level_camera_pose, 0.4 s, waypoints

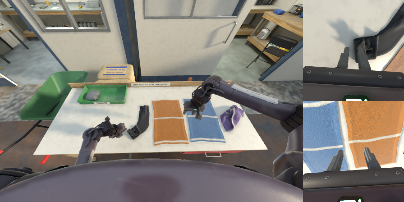R 254 608 335, 0 100 9, -100 -1 4, 50. L -206 744 250, 22 95 24, 83 -31 46, 20. Base. Head 0 54. Camera 1639, 0 81 58, 100 0 0
R564652334500600509400499504050 L448686313522595524583469546020 B500500500 E500500

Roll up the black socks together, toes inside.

L448687307529594517581466548020
